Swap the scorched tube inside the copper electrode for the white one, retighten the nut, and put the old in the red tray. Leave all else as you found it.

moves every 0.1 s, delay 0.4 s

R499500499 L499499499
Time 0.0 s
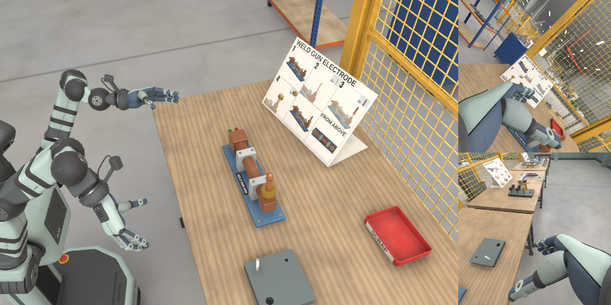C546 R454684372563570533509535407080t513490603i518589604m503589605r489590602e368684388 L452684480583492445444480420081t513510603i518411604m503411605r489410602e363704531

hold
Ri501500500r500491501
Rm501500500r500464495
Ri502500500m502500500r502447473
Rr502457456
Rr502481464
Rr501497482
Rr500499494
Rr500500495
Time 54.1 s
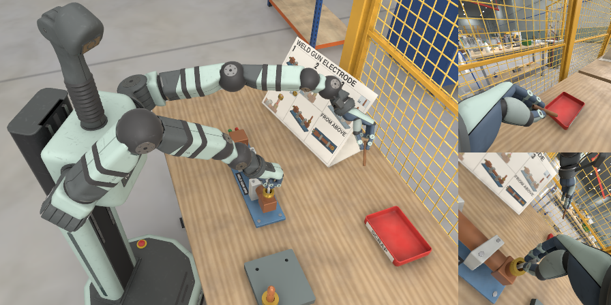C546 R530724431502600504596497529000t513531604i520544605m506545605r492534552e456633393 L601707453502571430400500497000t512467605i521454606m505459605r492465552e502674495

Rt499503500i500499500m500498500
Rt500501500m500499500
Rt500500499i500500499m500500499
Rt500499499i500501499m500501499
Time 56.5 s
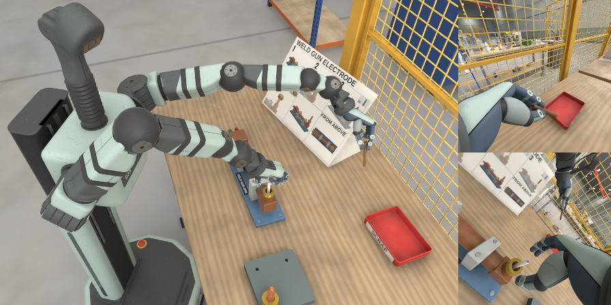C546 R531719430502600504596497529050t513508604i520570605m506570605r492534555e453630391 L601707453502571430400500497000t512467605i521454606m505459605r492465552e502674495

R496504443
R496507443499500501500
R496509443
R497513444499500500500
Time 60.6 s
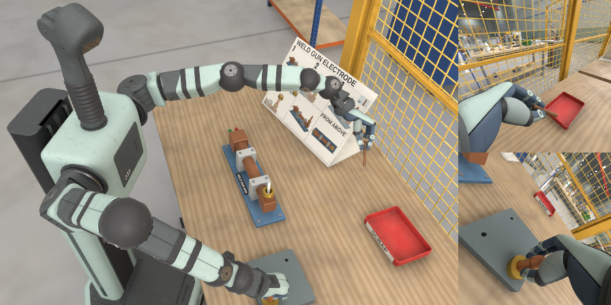C546 R528745357500600500596500530017t512521605i520551606m505550606r492534555e454646348 L601707452502571430400500497000t512467605i521454606m505459605r492465552e502674495

R499490501t501510498i499495499m500497498r500500497
R499489501t501510498i499493498m500496498
R499487500t501512497i498492497m500495498r500500498
R499485500t501513496i498491496m500494497r500500498
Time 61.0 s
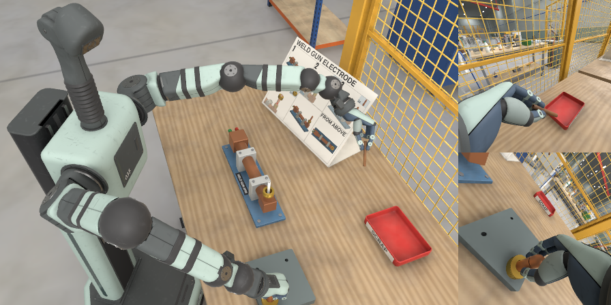C546 R528744357499600500596501530013t513523604i520551605m505548605r492534554e454646348 L601707452502571430400500497000t512467605i521454606m505459605r492465552e502674495

R499480500t501515495i498490496r500500498
R499477501r500500498
R499483501r500500498
Rt502515495
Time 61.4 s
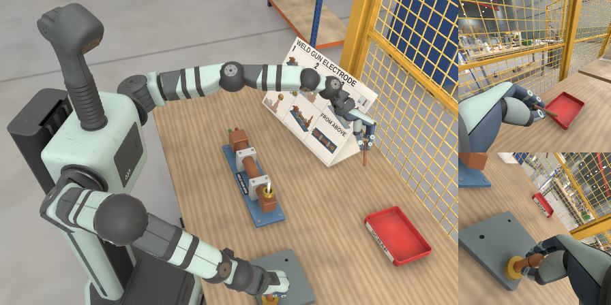C546 R528740357500600500596500530012t513524604i520550606m505548605r492534551e453644348 L601707452502571430400500497000t512467605i521454606m505459605r492465552e502674495

R499498500
Rr499501499
hold
hold
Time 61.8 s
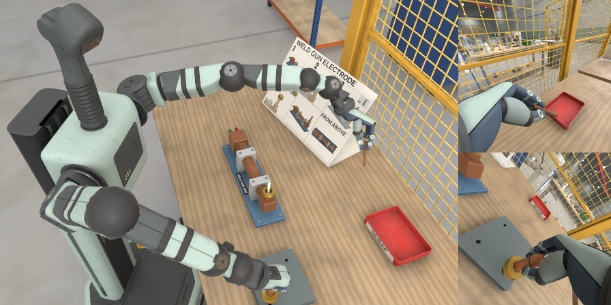C546 R528734357500600500596500530011t512525604i520550605m505548605r492534549e450640349 L601706452502571430400500497000t512467605i521454606m505459605r492465552e502674495

hold
R499484511r500501499
R500469522
R500458531501500499500
R499455535
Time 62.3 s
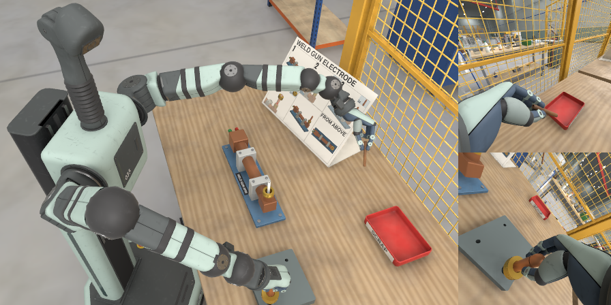C546 R528734357500600500596500530011t512525604i520550605m505548605r491535548e449640349 L601707452502571430400500497000t512467605i521454606m505459605r492465552e502674495

R499455538
R500458540500501500500
R501464545
R501471549501500499500
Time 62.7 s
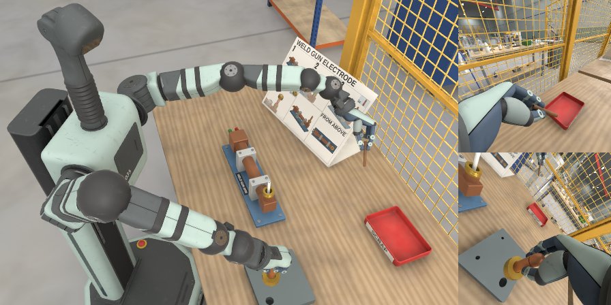C546 R529721366500600501596499530011t512525604i520550605m505548605r491536547e446633354 L601707452502571430400500497000t512467605i521454606m505459605r492465552e502674495

R501479553
R501487555e507497527
R501494556e511501529
R502499556501501499500
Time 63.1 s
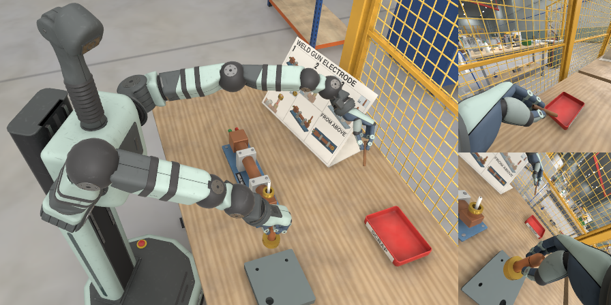C546 R529705384500600501596499529011t512525604i520550605m505548605r491536547e441625365 L601706452502571430400500497000t512467605i521454606m505459605r492465552e502674495

R501501554
R501501549501500499500
R500501541
R500501532
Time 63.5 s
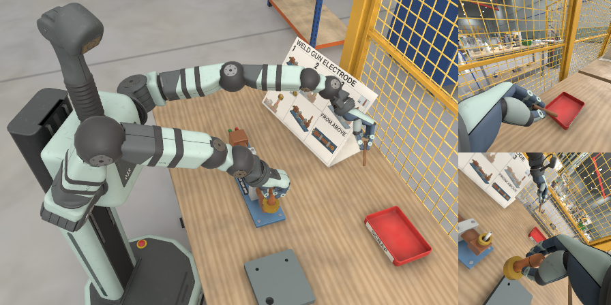C546 R530701408501600502596498529011t512525604i520550605m505548605r491536547e442623376 L601707452502571430400500497000t512467605i521454606m505459605r492465552e502674495

R499500517500500499500
hold
Rt503515495i498489496m499495498
hold
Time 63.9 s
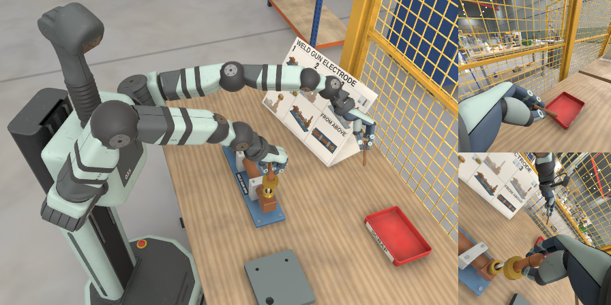C546 R531702428502600503596498529011t512525604i520550605m505548605r491536547e446624389 L601707453502571430400500497000t512467605i521454606m505459605r492465552e502674495

hold
R498498500
hold
Rm501497499
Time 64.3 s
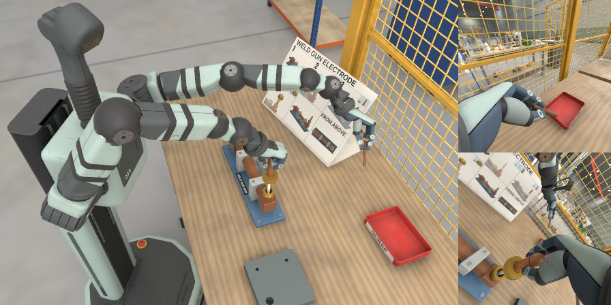C546 R531703431502600503596497529011t512525604i521550605m505547605r491536547e447625392 L601707452502571430400500497000t512467605i521454606m505459605r492465552e502674495

hold
R498498498
hold
hold
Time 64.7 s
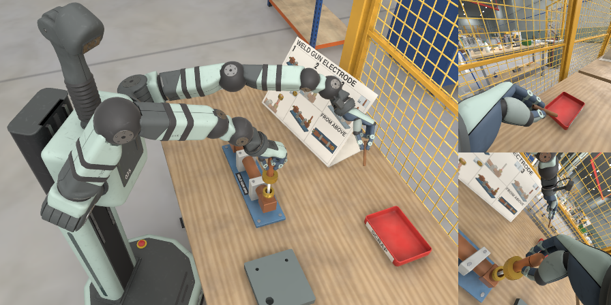C546 R531702431502600503596497529011t513525604i521550605m504547605r491536547e446625392 L601707453502571430400500497000t512467605i521454606m505459605r492465552e502674495

hold
hold
R498502499501500499500
R497507498501500498500
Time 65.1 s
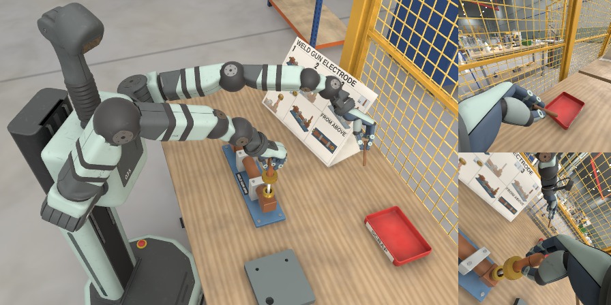C546 R531702431502600503596497529011t513525604i521550605m506548605r491536547e446625392 L601707453502571430400500497000t512467605i521454606m505459605r492465552e502674495

R498510498500500498500
R498511498
R498515499
R498519500
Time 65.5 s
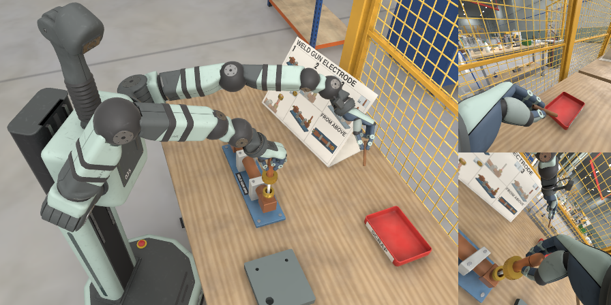C546 R531704431503600504596496529011t513525604i521550605m506548605r491536547e447625392 L601707453502571430400500497000t512467605i521454606m505459605r492465552e502674495

R499517500
R498513499i497488495
R498509499
R498507499
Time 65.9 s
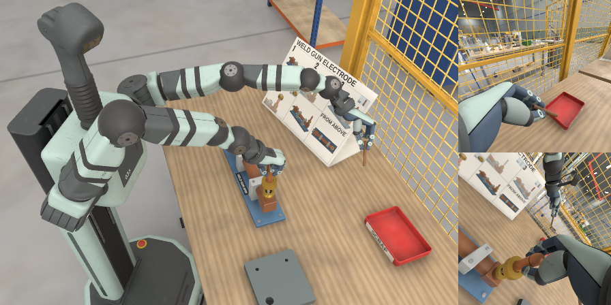C546 R531710431504600504596495529011t513525604i521550605m506548605r491536547e448626392 L601707453502571430400500497000t512467605i521454606m505459605r492465552e502674495

R499505499
R498505499
R498505500
R498504500
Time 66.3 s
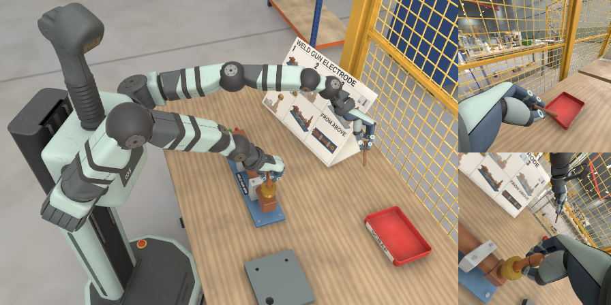C546 R531716431504600504596495529011t513525604i520550605m506547605r491536547e451629393 L601707453502571430400500497000t512467605i521454606m505459605r492465552e502674495

R498502499
hold
hold
R499500499t502511497i498491497m499497499
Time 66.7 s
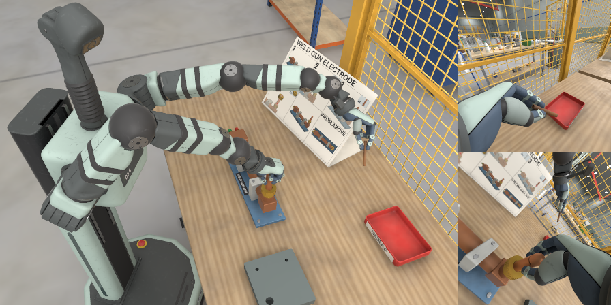C546 R531719431504600504596495529011t513525604i520550605m506547605r491536547e453630393 L601707453502571430400500497000t512467605i521454606m505459605r492465552e502674495

Rt501504499i499497499m500499500
Rt500499500i500501500m500501500
R498500499
Rt500499500m500501500
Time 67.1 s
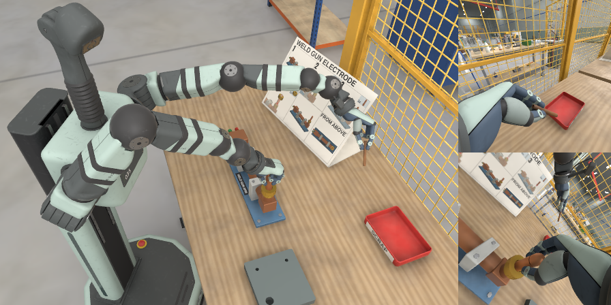C546 R531719431504600504596495529011t513525604i520550605m506547605r491536547e453630393 L601707453502571430400500497000t512467605i521454606m505459605r492465552e502674495

Rt500499500i500501500m500501500
Rt500497500i500503500m500504500
Rt500494500i500508500m500510500r500499502
Rt500491501i500510500m500514500r500498505
Rt500489500i500511500m500514500r501498505
Rt500489500i500510500m500512500r500499505
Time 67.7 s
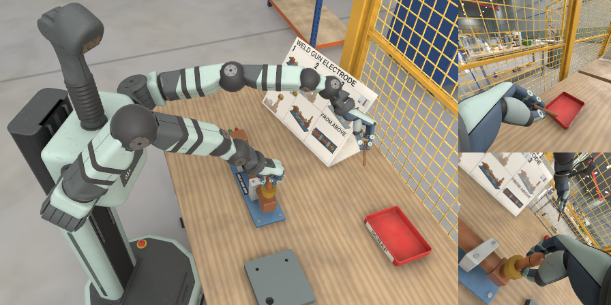C546 R531719431504600504596495529016t513523604i520553606m505549605r491536547e453630393 L601707453502571430400500497000t512467605i521454606m505459605r492465552e502674494

Ri499508500m500508500r500500504
Rt500496500
Rt500499500
R499499499502500500500t500501500r500500501
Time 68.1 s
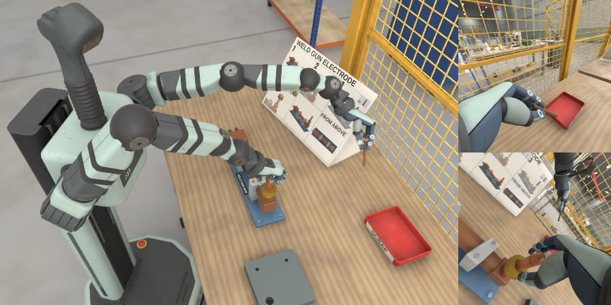C546 R531719431504600504596495529039t512513605i520565606m505565605r492534552e453630393 L601707453502571430400500497000t512467605i521454606m505459605r492465552e502674495

R500501496508500502500
R500504493514499505500
R501506491518499506500
R501506492519499507500
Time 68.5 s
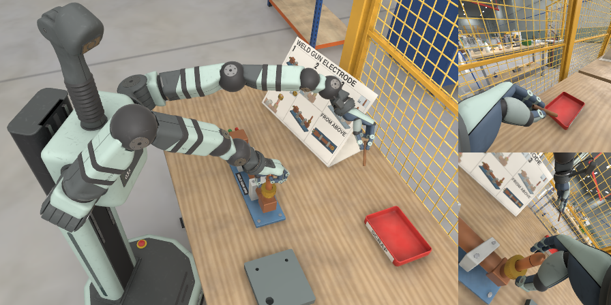C546 R531719431504600504596495529051t512507604i520571606m505570605r491534555e453630393 L601707453502571430400500497000t512467605i521454606m505459605r492465552e502674495

R501506493519500507500
R501507493518500507500
R500508493518499506500
R501509493519499506500
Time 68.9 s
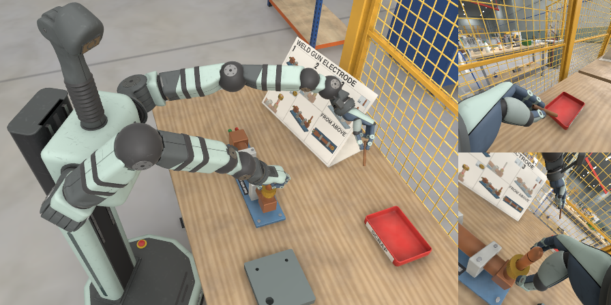C546 R531721429497597524596496529050t512508604i519571606m505571605r491534555e457633383 L601707452502571430400500497000t512467605i521454606m505459605r492465552e502674494

R501510493519499507500
R501510493519500507500
R501511494518500506500
R500511494517499506500
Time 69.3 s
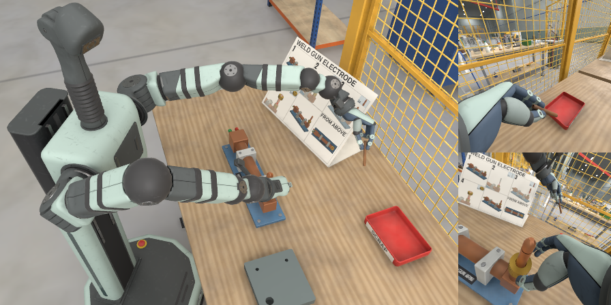C546 R532724427488587548596497528050t512508604i519571606m505571605r491534555e462642368 L601707453502571430400500497000t512467605i521454606m505459605r492465552e502674495

R499507496511499504500
hold
hold
hold
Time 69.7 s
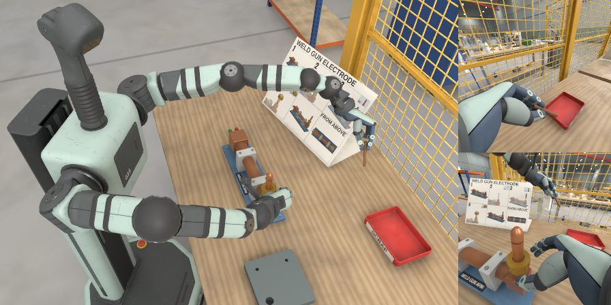C546 R533729424480569569596499529050t512508604i519571606m505571605r491534555e466655356 L601707452502571430400500497000t512467605i521454606m505459605r492465552e502674495

hold
hold
R500499500
hold
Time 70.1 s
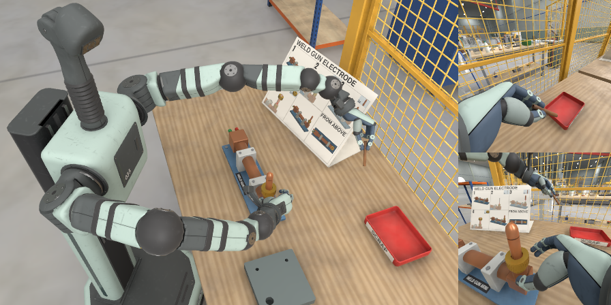C546 R533730424478564573596500529050t512508604i519571606m505571605r491534555e467661353 L601706452502571430400500497000t512467605i521454606m505459605r492465552e502674495

hold
R499500500
hold
hold
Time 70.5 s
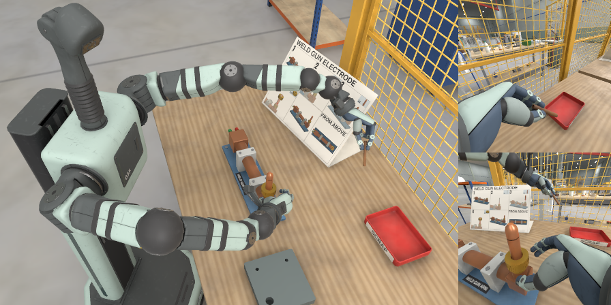C546 R533730424478564573596500529050t512508604i519571606m505571605r491534555e467661353 L601707452502571430400500497000t512467605i521454606m505459605r492465552e502674495

R509499502
R517499505
R508500512
R493500520
R489499527
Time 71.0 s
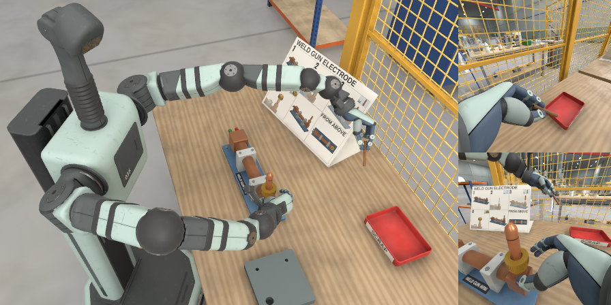C546 R533730424478564573596500529050t512508604i519571606m505571605r491534555e467662353 L601706452502571430400500497000t512467605i521454606m505459605r492465552e502674495

R490499530t506504501
R477500518t508509501
R464500500t507512501
R474500486t502506500
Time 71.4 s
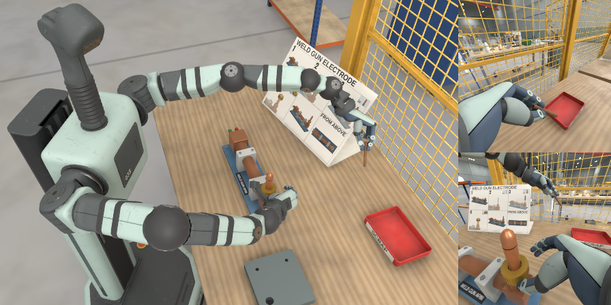C546 R536730428478564573596500529055t507502604i519571606m505571605r491534555e469663357 L601707452502571430400500497000t512467605i521454606m505459605r492465552e502674495

R492499482t499501500
R500500475t498498500i500497500m500493500
R502500472i499494500m500491499
R518500484i499490500m500489499
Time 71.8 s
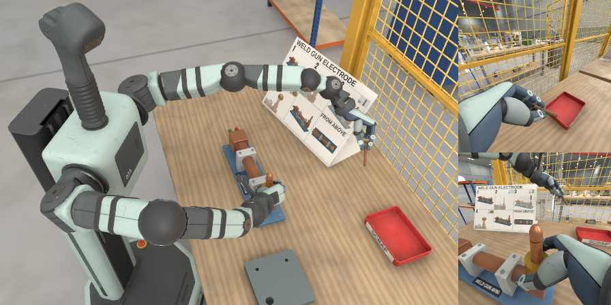C546 R527730432478564573596500529051t515509605i520572606m505575606r491534555e467659356 L602707453502571430400500497000t512467605i521454606m505459605r492465552e502674495

R534499502i499489500m500492499
R522499516i500496500m499500500
R499500523i500501500m500503500
R491499527
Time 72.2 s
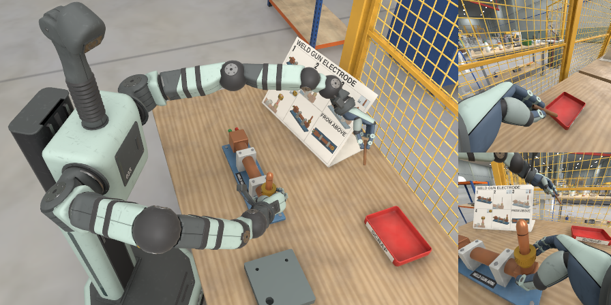C546 R529730423478564573596500529053t513508605i520576605m505571605r491534556e465659352 L601707453502571430400500497000t512467605i521454606m505459605r492465552e502673495

R490499529t505505500i500502500
R477499516t506511501
R464499499t505513500
R474499486t502507500
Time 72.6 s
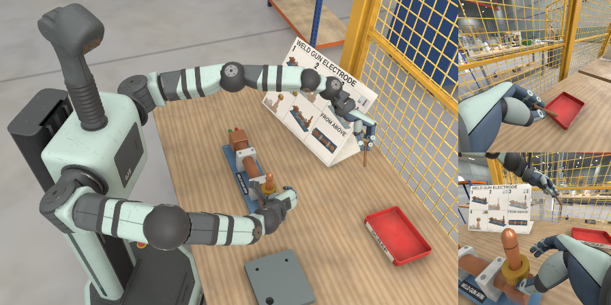C546 R536730428477564573596500529055t508501604i520569605m505569605r491534556e469663357 L601707452502571430400500497000t512467605i521454606m505459605r492465552e502674494

R492499482t500501500
R500500475t499498500
R501500471i499495500m499491499
R518500483t499498500i499492500m499490499
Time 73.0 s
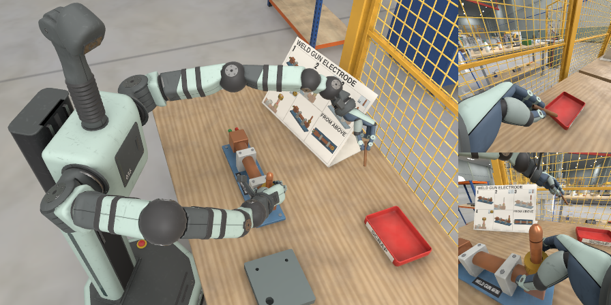C546 R527730432478564573596500529050t514510604i520571605m506574605r491534555e467659357 L602707452502571430400500497000t512467605i521454606m505459605r492465552e502674495

R534500501i499489500
R522500516i500496500m500500501
R499500523i500501500
R490499527m500502500
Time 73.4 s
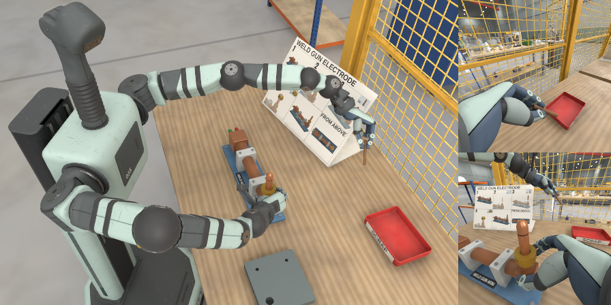C546 R529730423478564573596500529052t513509604i520576605m505571605r491534556e465659352 L601707453502571430400500497000t512467605i521454606m505459605r492465552e502673495

R490499530t504505501
R477500518t506510501e497495498
R465500499t505512500
R473500486t503507500
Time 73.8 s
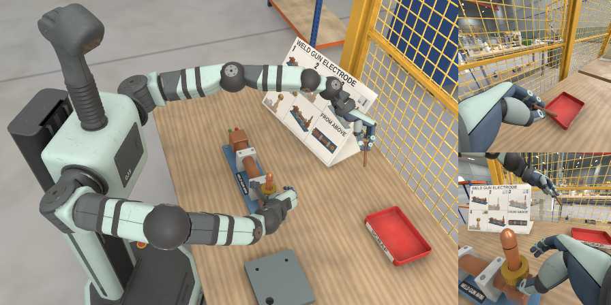C546 R536730428477564573596500529055t508502604i520569605m505569606r491534556e469663357 L601707452502571430400500497000t512467605i521454606m505459605r492465552e502674494

R491499481t500501500
R500499475t499498500m500494500
R502499471i500495500m500491499
R518500483t499498500i499492501m500490499
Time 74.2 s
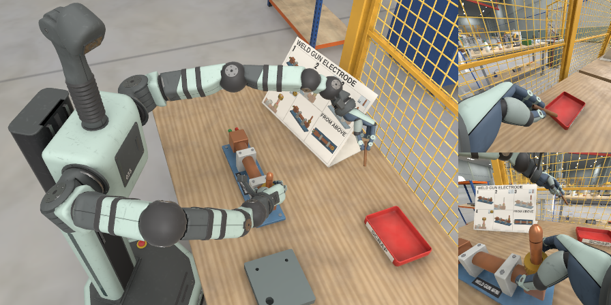C546 R528730432478564573596500529050t514510604i520571605m505574605r491534555e467659356 L602707452502571430400499497000t512467605i521454606m505459605r492465552e502674495

R533500501i499489501
R522500517i499496500m500500501
R499500523i500501500m500502501
R491499527
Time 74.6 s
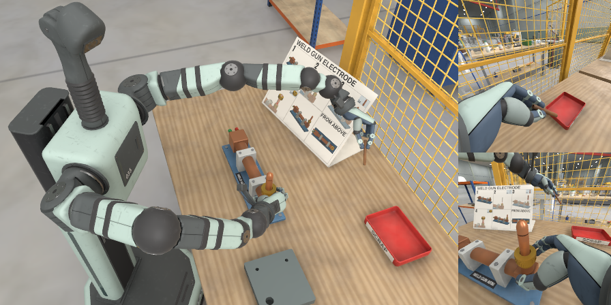C546 R529730423478564573596500529052t513509604i521576605m505571605r491534556e465659351 L601706453502571430400500497000t512467605i521454606m505459605r492465552e502673495

R490499529t505506501
R477499517t507510501m500501500
R464499499t506513501
R473499486t502507500
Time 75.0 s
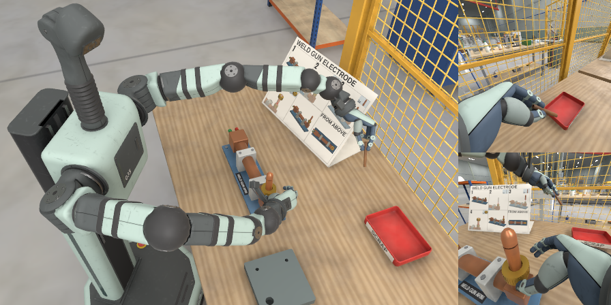C546 R536730428477564573596500529055t508502604i520570605m505570605r491534556e469663356 L601707452502571430400500497000t512467605i521454606m505459605r492465552e502674494

R493499482t499501500
R508499476t498498500m500493499
R513499473i499495500m500491499
R509500479m500493499
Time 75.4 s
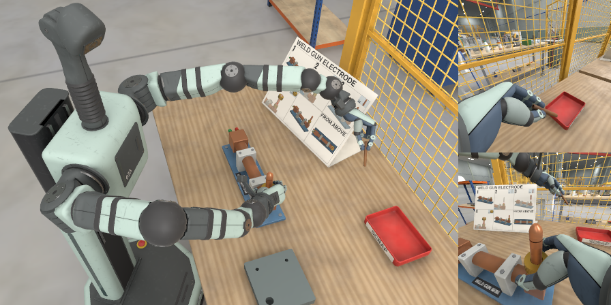C546 R527730432478564573596500529050t514510605i520571605m505574606r491534555e467659356 L602707452502571430400499497000t512467605i521454606m505459605r492465552e502674495

Rt500499500m500499500
Ri501500500m500501500
Ri500501500m500502500
hold
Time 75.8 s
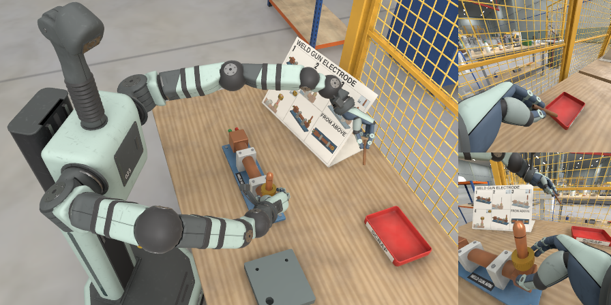C546 R531730424478564573596500529049t513509605i520571605m505570605r491534556e466660353 L601706453502571430400500497000t512467605i521454606m505459605r492465552e502674495

hold
R513499504
R524499510
R513500518
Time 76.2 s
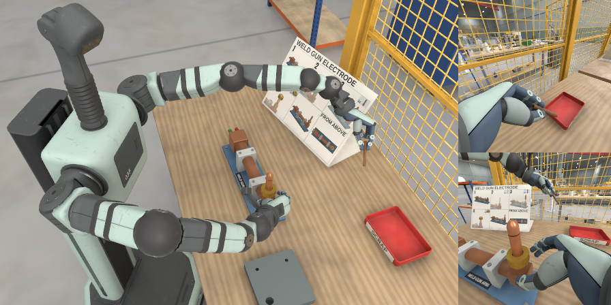C546 R531730422478564573596500529049t513508605i520570605m505570605r491534556e466661352 L601707452502571430400500497000t512467605i521454606m505459605r492465552e502674495

R494500522
R488499528
R490499531t506506501
R478499518t508511501
